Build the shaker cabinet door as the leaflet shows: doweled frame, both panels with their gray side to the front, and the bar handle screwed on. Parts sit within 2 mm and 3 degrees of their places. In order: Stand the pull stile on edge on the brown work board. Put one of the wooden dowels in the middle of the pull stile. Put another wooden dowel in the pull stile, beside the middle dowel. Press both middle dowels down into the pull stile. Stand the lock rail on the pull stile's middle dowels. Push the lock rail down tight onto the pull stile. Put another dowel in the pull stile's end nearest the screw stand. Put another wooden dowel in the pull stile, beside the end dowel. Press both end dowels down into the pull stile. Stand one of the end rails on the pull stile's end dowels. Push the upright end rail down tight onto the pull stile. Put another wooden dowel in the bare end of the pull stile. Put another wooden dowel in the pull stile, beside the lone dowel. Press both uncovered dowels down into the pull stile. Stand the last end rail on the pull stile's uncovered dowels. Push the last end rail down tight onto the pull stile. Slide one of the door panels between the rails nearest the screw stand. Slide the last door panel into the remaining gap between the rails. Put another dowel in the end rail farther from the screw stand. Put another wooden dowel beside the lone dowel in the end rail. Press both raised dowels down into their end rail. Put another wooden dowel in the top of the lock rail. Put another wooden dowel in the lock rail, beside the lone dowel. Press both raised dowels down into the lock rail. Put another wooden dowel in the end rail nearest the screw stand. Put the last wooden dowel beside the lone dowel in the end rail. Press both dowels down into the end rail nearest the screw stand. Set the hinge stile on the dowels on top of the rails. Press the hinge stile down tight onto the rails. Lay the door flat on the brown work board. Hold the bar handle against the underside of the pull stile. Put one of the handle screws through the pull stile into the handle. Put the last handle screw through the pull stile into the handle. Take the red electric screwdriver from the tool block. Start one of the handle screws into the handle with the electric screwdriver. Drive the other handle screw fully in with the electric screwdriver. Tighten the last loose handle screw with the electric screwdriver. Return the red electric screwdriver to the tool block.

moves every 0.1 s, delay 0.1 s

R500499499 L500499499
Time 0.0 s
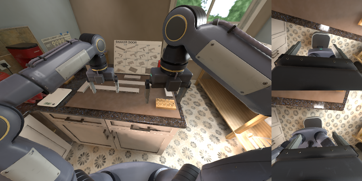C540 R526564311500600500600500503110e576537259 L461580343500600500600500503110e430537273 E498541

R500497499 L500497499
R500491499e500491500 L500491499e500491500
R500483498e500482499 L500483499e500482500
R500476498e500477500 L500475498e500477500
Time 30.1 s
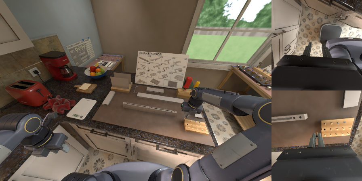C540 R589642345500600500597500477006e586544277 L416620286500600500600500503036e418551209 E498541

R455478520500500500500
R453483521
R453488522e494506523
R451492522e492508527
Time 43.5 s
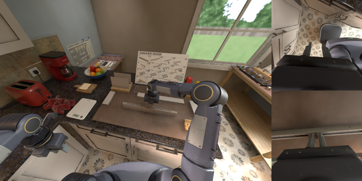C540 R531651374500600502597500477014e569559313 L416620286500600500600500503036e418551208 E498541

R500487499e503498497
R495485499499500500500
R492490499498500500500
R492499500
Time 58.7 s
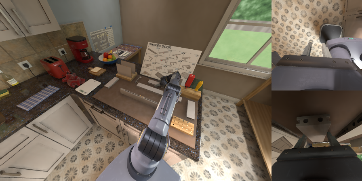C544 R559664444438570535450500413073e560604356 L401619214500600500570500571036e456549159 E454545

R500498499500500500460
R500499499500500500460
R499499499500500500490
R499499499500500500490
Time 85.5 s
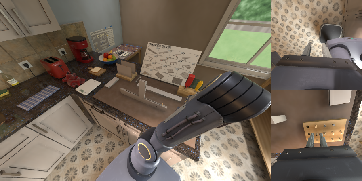C544 R580658329499600500587501451018e554539287 L401619214500600500570500571036e456549160 E454545

hold
hold
R499499500500500500482
hold
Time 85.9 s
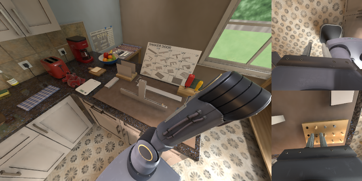C544 R580659329500600500587501451018e555539288 L401619214500600500570500571036e456549160 E454545

hold
hold
hold
hold
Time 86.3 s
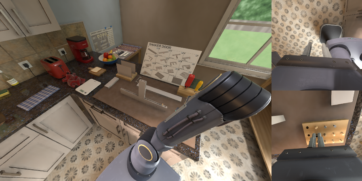C544 R580659329499600500587501451006e555539288 L401619214500600500570500571036e456549160 E454545

hold
hold
R500493500
R500485500
R499477501
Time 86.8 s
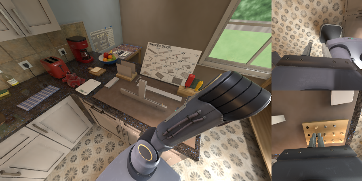C544 R580659329499600500587501451006e554539287 L401619214500600500570500571036e456549160 E454545

R496471503499501500500
R490467511497501502500
R483467521495500504500
R478471530495500504500
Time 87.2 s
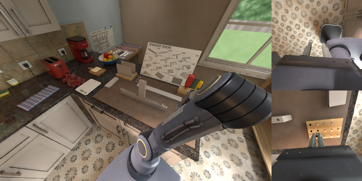C544 R578647331499600499587500450006e549536282 L401619214500600500570500571036e456549160 E454545

R475475536496500502500
R472485541499500499500
R472496543503500498500
R475506540505500497500
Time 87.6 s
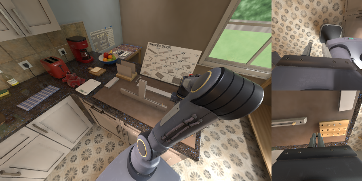C544 R569637345497600493587500450006e546536288 L401619214500600500570500571036e456549160 E454545

R481513532506500497500
R489516518
R496515507
R500509501501500500500
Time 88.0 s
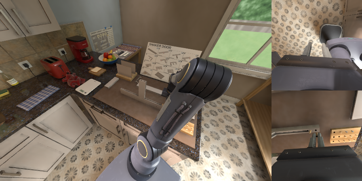C544 R561642358500600499587499450006e542536299 L401619214500600500570500571036e456549159 E454545

R500504499501500500500
R500500499
hold
hold
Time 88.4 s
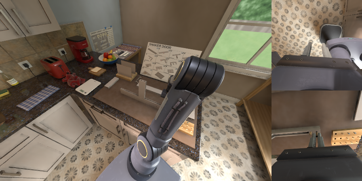C544 R561644358500600501587500450006e540536301 L401619214500600500570500571036e456549160 E454545

hold
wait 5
R499504501
R499508501
R499510501
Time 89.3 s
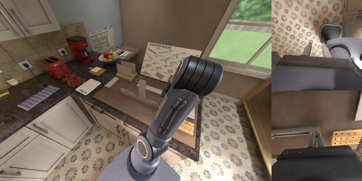C544 R560645359500600500587500450006e540536302 L401619214500600500570500571036e456549160 E454545

R500510500500500500510
R500509500500500500508
R500507500
R500505500
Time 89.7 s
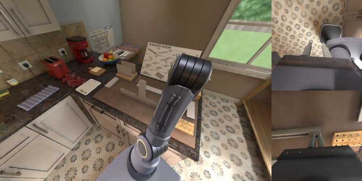C544 R560649359500600500587500450006e537536307 L401619214500600500570500571036e456549160 E454545

hold
hold
R500499499
hold
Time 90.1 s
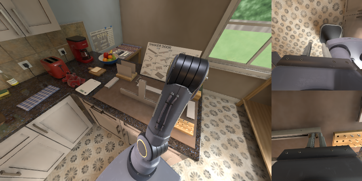C544 R560650359500600500587500450014e537537308 L401619214500600500570500571036e456549160 E454545

hold
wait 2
R500492500
R499485500
R495486503
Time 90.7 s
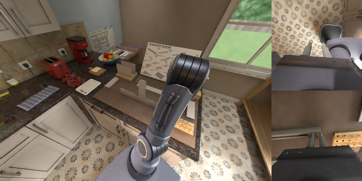C544 R561649359500600500587500450014e537536307 L401619214500600500570500571036e456549159 E454545

R491493505
R492502505
R496509502
R500512500
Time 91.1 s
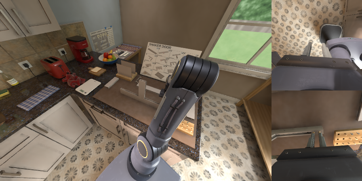C544 R558646361500600500587500450014e539536305 L401619214500600500570500571036e456549160 E454545

R500515499
R500515500
R500514499499499500500
R500514499
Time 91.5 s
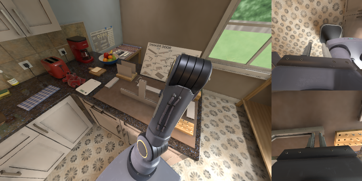C544 R558648362500600501587500450014e538536308 L401619214500600500570500571036e457550160 E454545

R500515499
R500515498
R500515498
hold
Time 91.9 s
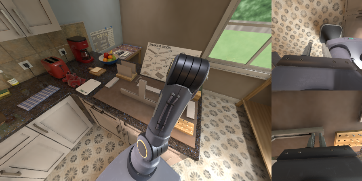C544 R558648362500600501587500451014e537537309 L401619214500600500570500571036e456550161 E454545

hold
R499514498
hold
hold
